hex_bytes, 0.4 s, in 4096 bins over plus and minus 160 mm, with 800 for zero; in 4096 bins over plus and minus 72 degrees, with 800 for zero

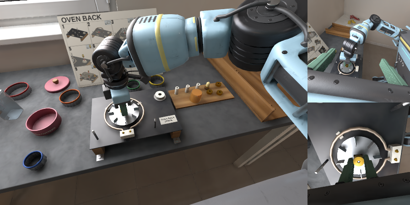R -106 403 324, -1 100 0, 32 0 -95, 25. L -295 64 234, 92 33 24, 25 0 -97, 110. Base. Head -14 49. Camera 1284, 0 75 66, 100 0 0

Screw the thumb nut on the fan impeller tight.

8008008007FF8018D3FFF800800800800800800000800800800800800
